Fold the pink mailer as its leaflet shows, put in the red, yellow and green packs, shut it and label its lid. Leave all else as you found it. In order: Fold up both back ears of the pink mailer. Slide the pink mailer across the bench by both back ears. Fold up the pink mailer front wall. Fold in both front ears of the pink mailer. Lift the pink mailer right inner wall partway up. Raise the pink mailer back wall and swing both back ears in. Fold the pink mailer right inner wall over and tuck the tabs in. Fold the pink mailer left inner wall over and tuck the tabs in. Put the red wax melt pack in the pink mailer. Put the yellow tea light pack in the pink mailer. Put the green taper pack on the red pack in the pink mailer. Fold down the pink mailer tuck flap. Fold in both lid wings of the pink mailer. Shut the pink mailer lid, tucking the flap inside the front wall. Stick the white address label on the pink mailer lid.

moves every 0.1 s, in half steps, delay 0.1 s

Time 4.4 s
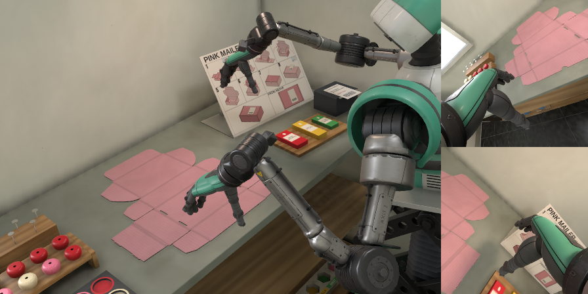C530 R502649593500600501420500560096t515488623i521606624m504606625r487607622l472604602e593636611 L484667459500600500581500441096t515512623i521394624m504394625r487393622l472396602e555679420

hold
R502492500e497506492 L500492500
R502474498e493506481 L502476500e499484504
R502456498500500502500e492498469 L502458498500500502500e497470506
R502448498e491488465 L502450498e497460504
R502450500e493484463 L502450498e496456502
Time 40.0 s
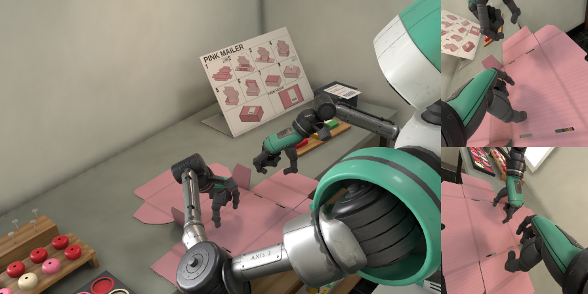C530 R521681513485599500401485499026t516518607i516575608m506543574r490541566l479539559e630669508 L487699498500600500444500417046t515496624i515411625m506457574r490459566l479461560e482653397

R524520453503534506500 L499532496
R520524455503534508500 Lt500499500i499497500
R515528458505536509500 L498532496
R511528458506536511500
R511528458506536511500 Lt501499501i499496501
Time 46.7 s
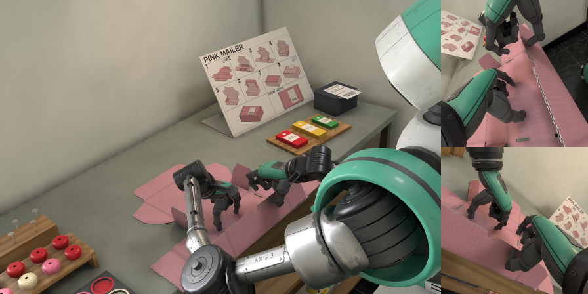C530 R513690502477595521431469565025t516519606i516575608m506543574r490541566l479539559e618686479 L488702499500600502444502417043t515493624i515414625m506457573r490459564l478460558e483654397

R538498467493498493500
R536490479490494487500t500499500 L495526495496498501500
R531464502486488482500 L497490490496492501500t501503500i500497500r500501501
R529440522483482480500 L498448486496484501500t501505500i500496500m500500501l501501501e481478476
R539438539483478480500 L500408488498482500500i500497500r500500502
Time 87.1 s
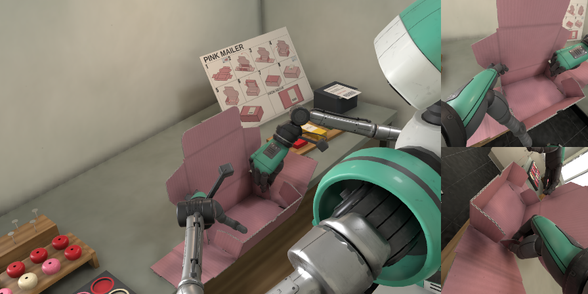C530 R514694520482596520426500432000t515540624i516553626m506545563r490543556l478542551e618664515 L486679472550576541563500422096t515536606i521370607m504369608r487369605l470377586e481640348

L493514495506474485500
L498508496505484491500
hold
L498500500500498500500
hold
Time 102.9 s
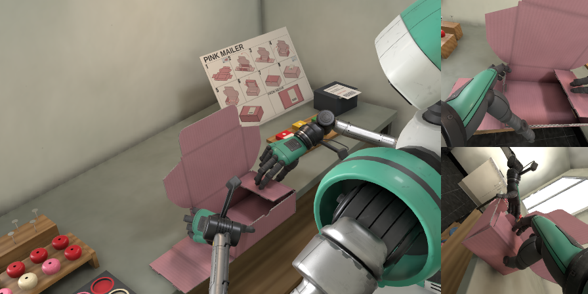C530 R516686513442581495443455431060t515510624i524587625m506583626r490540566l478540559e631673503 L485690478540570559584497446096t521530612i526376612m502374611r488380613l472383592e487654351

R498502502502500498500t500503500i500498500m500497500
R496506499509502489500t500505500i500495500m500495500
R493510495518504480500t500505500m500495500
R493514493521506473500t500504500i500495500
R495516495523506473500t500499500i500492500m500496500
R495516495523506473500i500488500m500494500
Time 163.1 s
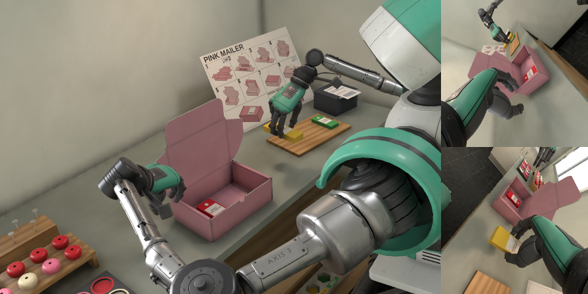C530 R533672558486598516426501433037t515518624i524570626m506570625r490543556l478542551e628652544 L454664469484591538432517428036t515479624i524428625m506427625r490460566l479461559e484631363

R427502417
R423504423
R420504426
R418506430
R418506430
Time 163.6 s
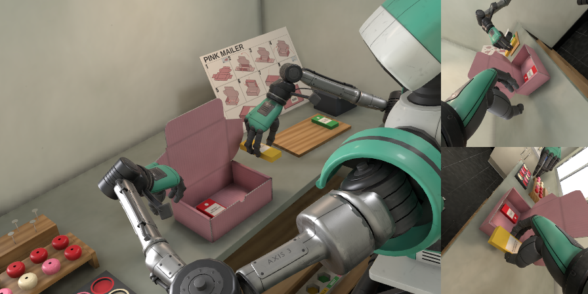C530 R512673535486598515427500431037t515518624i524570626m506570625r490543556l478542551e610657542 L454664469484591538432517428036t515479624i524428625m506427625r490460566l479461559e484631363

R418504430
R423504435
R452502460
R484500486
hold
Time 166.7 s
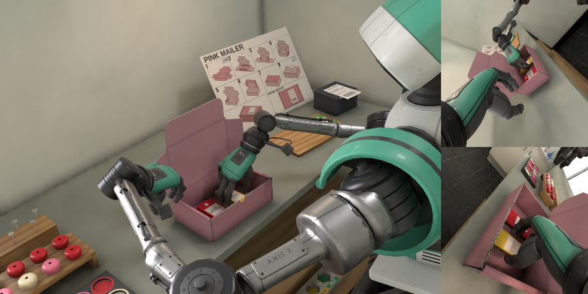C530 R493696519486598515427500431049t515514625i524579625m506578626r490540566l478539559e597666533 L454664469484591538432518428036t515479624i524428625m506427625r490460566l479461559e484631363

R507410505t500497500i500503501m500503500
R513420510t500494500i500506501m500507500
R525432521i500505500
R545454538
R564476554
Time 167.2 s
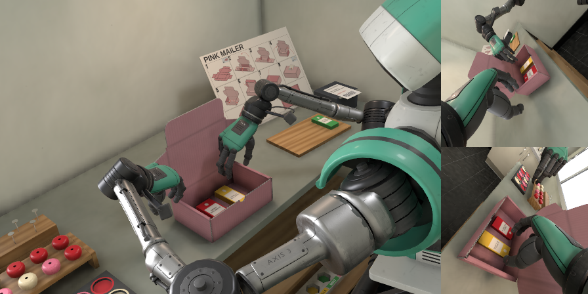C530 R495676520485598515427500432058t515511625i524583626m506583626r490540566l479539560e595659538 L454664469484591538432518428036t515479624i524428625m506427625r490460566l479461559e484631363

R577492565
R584498570
R584500574
R582500576
R579500579
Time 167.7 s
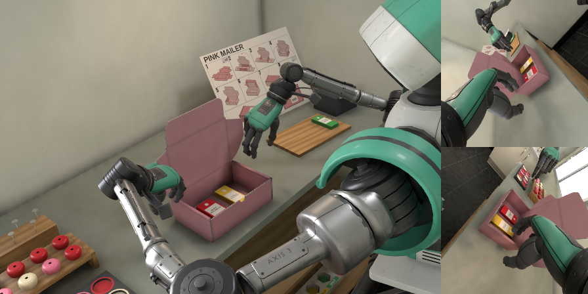C530 R516672538485598515427500432061t515509625i524585625m506585625r490540566l479539560e614656543 L454664469484591538432518428036t515479624i524428625m506427625r490460566l479461559e484631363

R577502581
R572502585500502498500
R568500588500504498500
R566500590
R566500590502504500500
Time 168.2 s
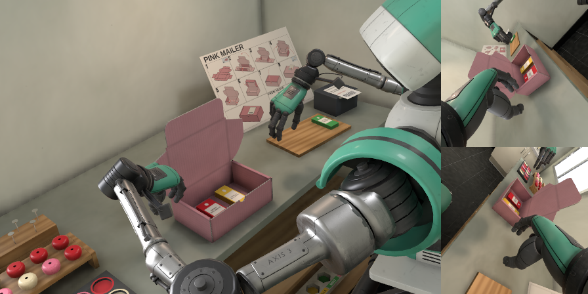C530 R535672560486598515426499432061t515509625i524585625m506585625r490540566l479539560e631650545 L454664469484591538432518428036t515479624i524428625m506427625r490460566l479461559e484631363

R566500590
R566500590500504498500
R564500590500504498500
R564500590500504500500
R564500590502504500500
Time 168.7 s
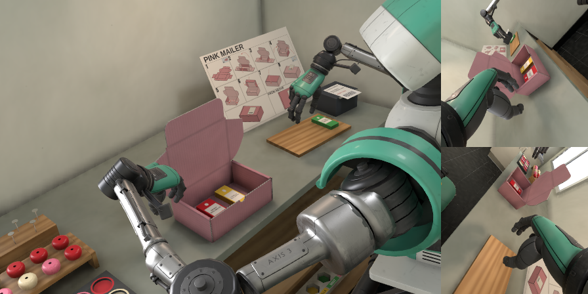C530 R552672583486598515424499435061t515509625i524585625m506585625r490540566l479539560e638644545 L454664469484591538432518428036t515479624i524428625m506427625r490460566l479461559e484631363

R564502590502504498500
R561510585502504498500
R554518578
R545532565
R535542554
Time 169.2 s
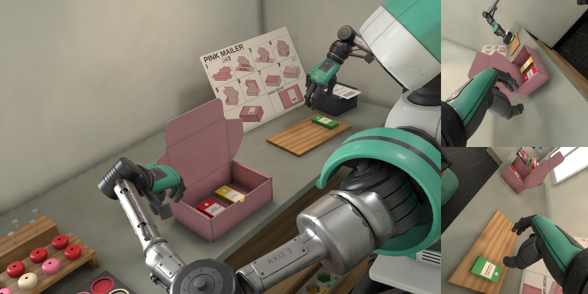C530 R568674606487598516422499437061t515509625i524585625m506585625r490540566l479539560e634641548 L454664469484591538432518428036t515479624i524428625m506427625r490460566l479461559e484631363

R530554546
R523558539
R515538522
R505514507
hold
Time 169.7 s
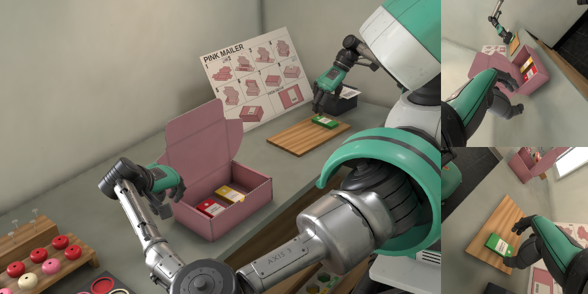C530 R576686618487598515422499437061t515509625i524585625m506585625r490540566l479539560e625640551 L454664469484591538432517428036t515479624i524428625m506427625r490460566l479461559e484631363

hold
R502524500500502500500
R504550499500504500500
R504558498
R502546498
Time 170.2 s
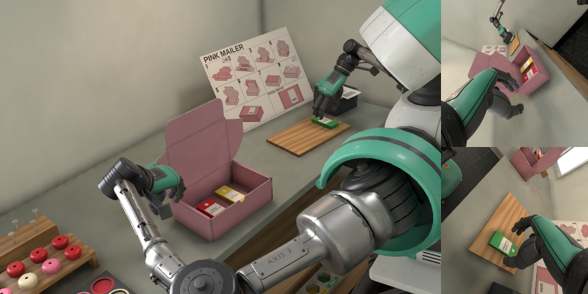C530 R576691618487598516421500438061t515509625i524585625m506585625r490540566l479539560e624642550 L454664469484591538432518428036t515479624i524428625m506427625r490460566l479461559e484631363

R500524500
R500508500
hold
Rt500503500i500497500m500497500
Rt500505500i500495500m500495500
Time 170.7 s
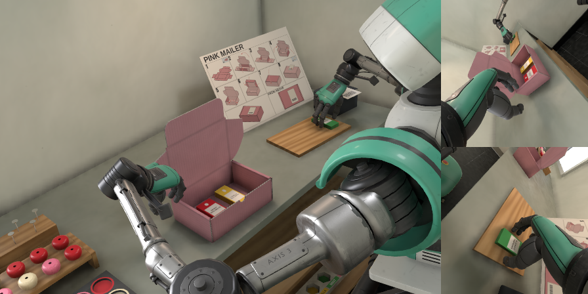C530 R576697618487598516421500438061t515509625i524585625m506585625r490540566l479539560e623643549 L454664469484591538432518428036t515479624i524428625m506427625r490460566l479461559e484631363

Rt500506500i500495500m500495500
Ri500495500m500495500
Rt500504500i500495500m500495500
Rt500504500i500495500m500495500
Rt500504500i500495500m500495500
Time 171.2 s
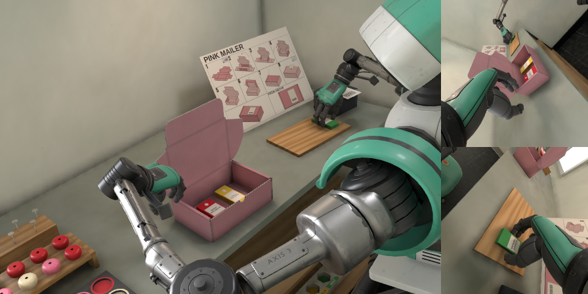C530 R576697618487598516421500438046t515516625i524577625m506577626r490540566l479539560e623643549 L454664469484591538432518428036t515479624i524428625m506427625r490460566l479461559e484631363

Rt500504500i500495500m500495500
Rt500504500i500495500m500495500
Rt500505500i500495500m500495500
Rt500502500i500499500m500499500
Rt500506499i500498500m500498499r500500499l500500499
Rt501511498i499496499m500496498r500500497l500500497
Rt501512498i499495499m500495498l501500497
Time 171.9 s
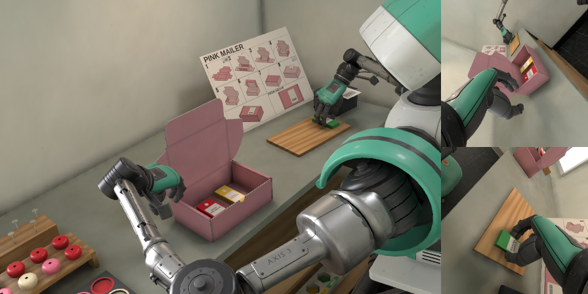C530 R576697618487598516421500438037t515519625i524571626m506572626r490540566l479539560e623643549 L454664469484591538432518428036t515479624i524428625m506427625r490460566l479461559e484631363

Rt501513497i499493498m500492498r500500497
Rm500493498r500500497l501501497
hold
Rr500500497l500500498
Rr500500497l500500498
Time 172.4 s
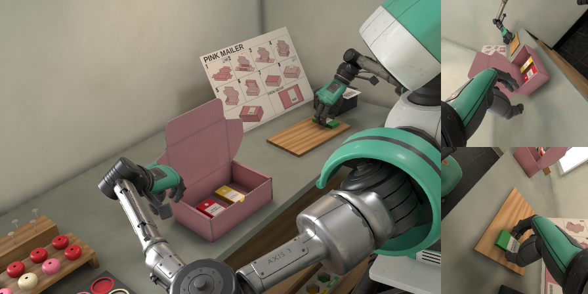C530 R576697618487598516421500438035t515520624i523570625m506571625r490540561l479540555e623643549 L454664469484591538432518428036t515479624i524428625m506427625r490460566l479461559e484631363

R500494498
R497466492
R493434489r500501498l500501498
R490416485
R488414481
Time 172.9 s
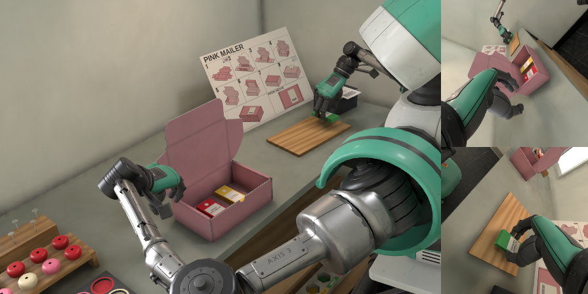C530 R575688616487598517421500438035t515520624i523570625m506571625r490540558l479540552e626643549 L454664469484591538432518428036t515479624i524428625m506427625r490460566l479461559e484631363

R480424472r499501499l500501499
R473440461e528490496
R463458448498498500500e531496492
R455474435r500502499
R443490421498496500500
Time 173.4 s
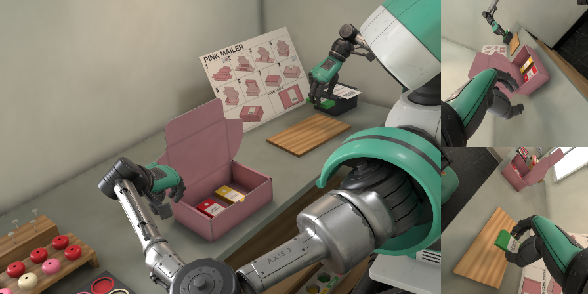C530 R568672606488598516422501438035t515520624i523570625m506571625r490541556l478541551e634640548 L454664469484591538432518428036t515479624i524428625m506427625r490460566l479461559e484631363

R436494412500496502500
R433500406500496502500
R433500406500496502500
R431500406498496500500
R431500406498496500500
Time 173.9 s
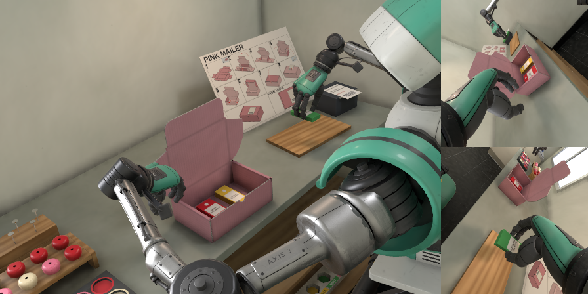C530 R552672582487598517424501435035t515520624i523570625m506571625r490543556l478541551e638644545 L454664469484591538432518428036t515479624i524428625m506427625r490460566l479461559e484631363

R431498406498496502500
R431498406500496502500
R432498408500496500500
R432500408500496500500
R430500412498496502500
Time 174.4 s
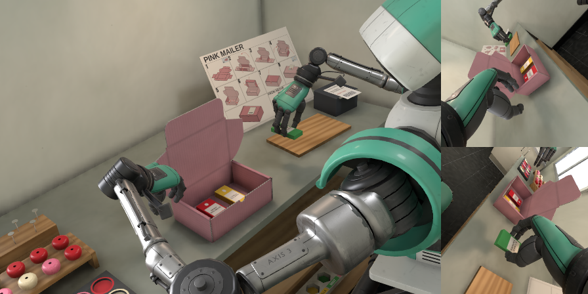C530 R536672560487598516426501433035t515520624i523570625m506571625r490543556l478541551e632650545 L454664469484591538432517428036t515479624i524428625m506427625r490460566l479461559e484631363

R427502417498496502500
R423502419
R421502421
R420504426
R418504428
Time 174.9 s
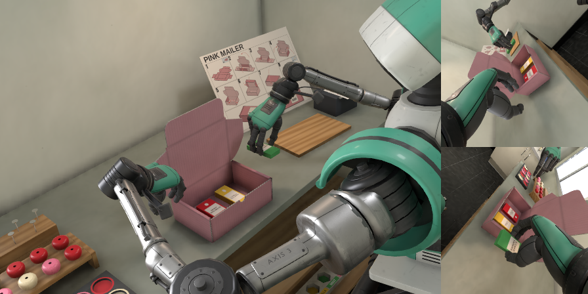C530 R514673536486598515427500431035t515521624i523570625m506571625r490543556l478541551e615656543 L454664469484591538432517428036t515479624i524428625m506427625r490460566l479461559e484631363

R418504428
R418504428
R418504430
R420504430
R420504430
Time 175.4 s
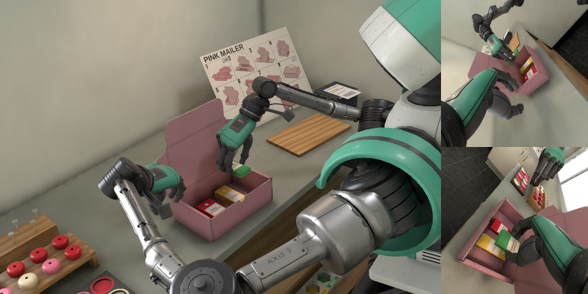C530 R492674517486598515427500431035t515521624i523570625m506571625r490543556l478541551e593659537 L454664469484591538432517428036t515479624i524428625m506427625r490460566l479461559e484631363

R425504433
R452502458
R482502486
R500502502500500500500
hold
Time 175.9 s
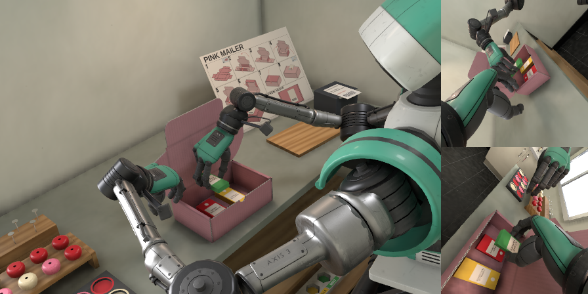C530 R480675506486598515427500431035t515521624i523570625m506571625r490543556l478541551e579658530 L454664469484591538432518428036t515479624i524428625m506427625r490460566l479461559e484631363

hold
R500532500
R500564500
R500580500
R502574500
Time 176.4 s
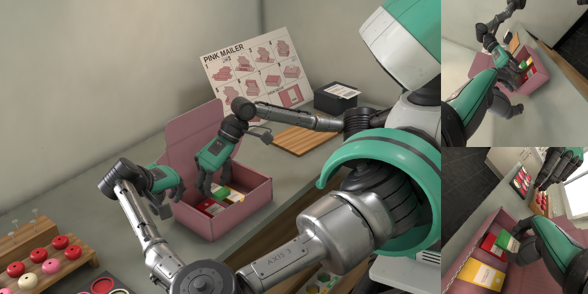C530 R480683506486598515427500431035t515521624i523570625m506571625r490543556l478541551e580660529 L454664469484591538432518428036t515479624i524428625m506427625r490460566l479461559e484631363

R502558500500500502500
R500542500t500509499i500495500m500495499
R500522500t500503500i500498500m500498500
Rt500499500i500501500m500501500
Rt500499500
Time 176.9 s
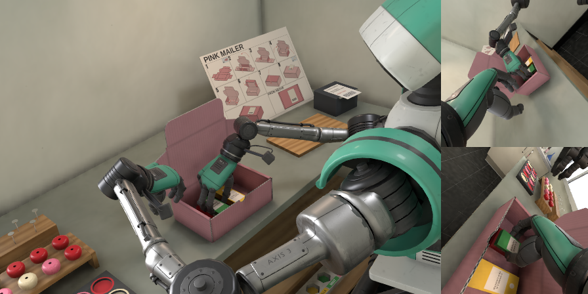C530 R480695506486598515427500431036t515520624i524570626m506571626r490543556l478541551e583664527 L454664469484591538432518428036t515479624i524428625m506427625r490460566l479461559e484631363

Rt500499500i500502500m500502500
Rt500498500i500503500m500503500
Rt500496500i500505500m500506500r500499501l500499501
Rt500498500r500499502l501497503
Ri500503500r500498506l500499504
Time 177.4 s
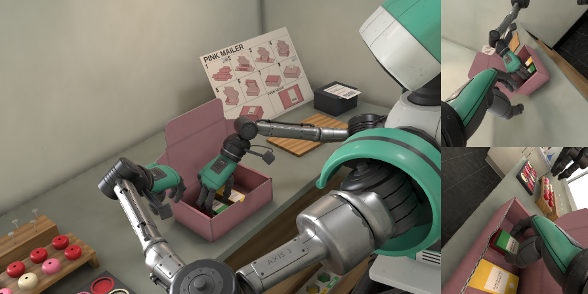C530 R480695506486598515427500431045t515516625i524576625m506576626r490542556l478541551e583664527 L454664469484591538432518428036t515479624i524428625m506427625r490460566l479461559e484631363

Rr500499504l500499503
Rl500501504
Rr500498503l501500504
Rr500498503l501500504
Rr500499503
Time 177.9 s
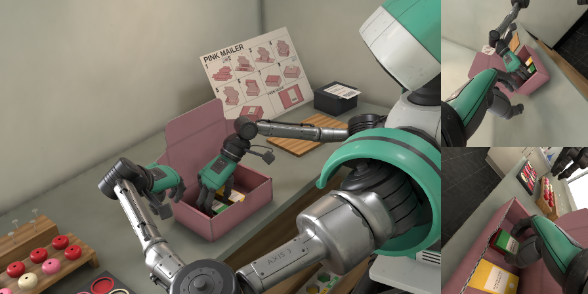C530 R480695506486598515427500431047t515516625i524577625m506578626r490540562l479540558e583664527 L454664469484591538432518428036t515479624i524428625m506427625r490460566l479461559e484631363

Rr500500502
R502492500
R504454501r500501501
R506412503t500503500i500497500m500497500r500501501
R511392507498502500500t500504500i500498500
R522398511496506499500t501508499i500496500m500496499r500501498l500500498
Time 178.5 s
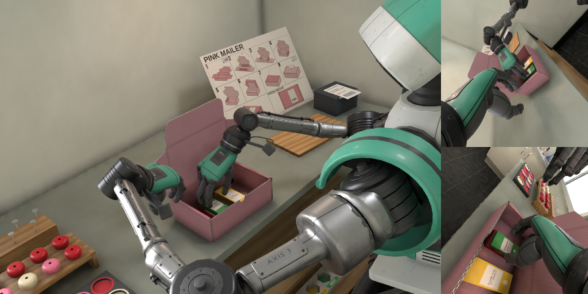C530 R481686507485598515428500431046t515516625i524577625m506578626r490540565l479539559e582662529 L454664469484591538432518428036t515479624i524428625m506427625r490460566l479461559e484631363

R543414521492516499500t500501500i500499500m500499500r500500501l500499500
R562430530488526500500m500499500r500500501
R577444536484532500500l500500501
R584448540484534500500t500499500
R584450540484534500500
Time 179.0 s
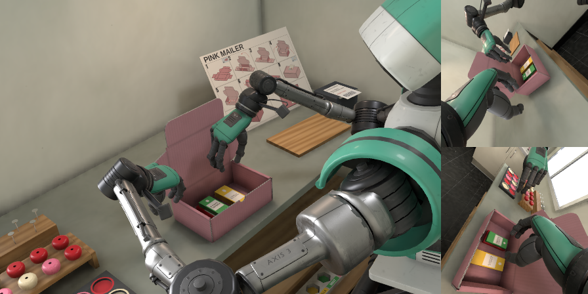C530 R493665512487599509417494444040t515519625i524574625m506574625r490540566l479539559e590659536 L454664469484591538432518428036t515479624i524428625m506427625r490460566l479461559e484631363

R584450540482534500500
R584452540482534500500
R579456536484532500500
R551472524490520499500
R521490509496508499500
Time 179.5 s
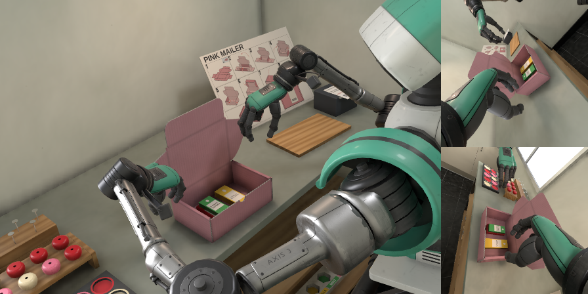C530 R514652522486599498405486473040t515519624i524574625m506574625r490540566l479539559e609659541 L454664469484591538432518428036t515479624i524428625m506427625r490460566l479461559e484631363

hold
hold
R498500500
hold
B500504495
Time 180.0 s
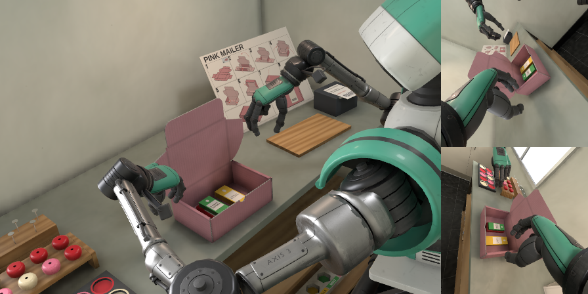C530 R517651523487599497404486477040t515519624i524574625m506574625r490540566l479539559e611658542 L454664469484591538432518428036t515479624i524428625m506427625r490460566l479461559e484631363

B502515481
B504529463
B506539450
B506541448
B505534458
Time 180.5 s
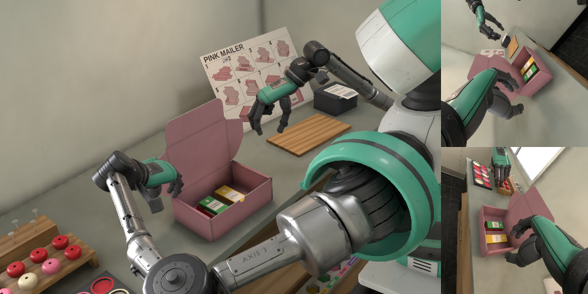C530 R519651522486599498402486486040t515519624i524574625m506574625r490540566l479539559e614658532 L452664475487591539426517435036t515479624i524428625m506427625r490460566l479461559e471631366

B502519475
hold
hold
hold
hold
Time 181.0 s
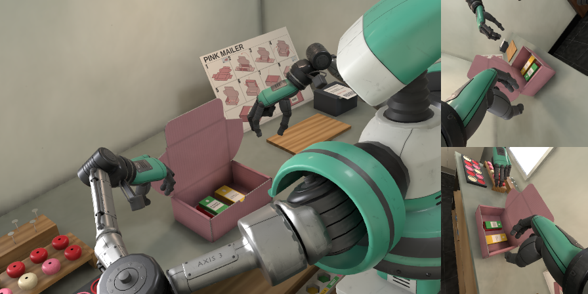C530 R520651521486599499401486494040t515519624i524574625m506574625r490540566l479539559e615658523 L448664479491591540421518441036t515479624i524428625m506427625r490460566l479461559e459631369

hold
hold
hold
hold
hold
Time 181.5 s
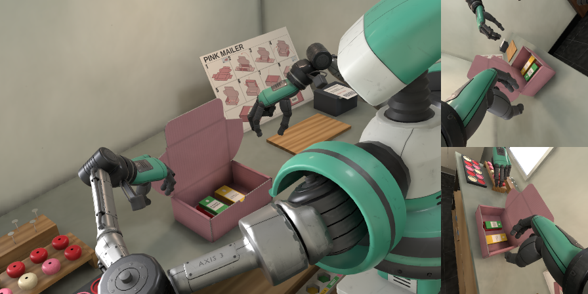C530 R519651521486599499401486494040t515519624i524574625m506574625r490540566l479539559e615658523 L448664478491591540421518441036t515479624i524428625m506427625r490460566l479461559e459631369

hold
R476476501501514506500
R454454504504526512500
R444442505504532516500
R444442505504534516500
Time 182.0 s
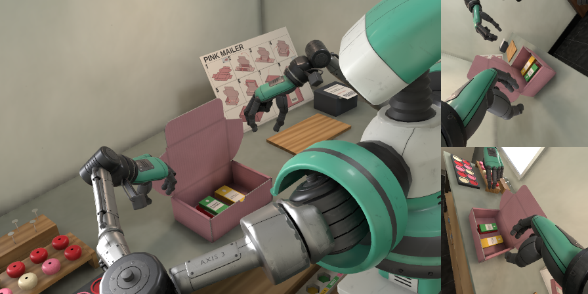C530 R515646521482598501402482502040t515519624i524574625m506574625r490540566l479539559e611657524 L448664479490591540421517441036t515479624i524428625m506427625r490460566l479461559e459631369

R444442505502534516500
R444442505504534516500
R446446505504532516500
R446452505504532514500
R449464509504532512500
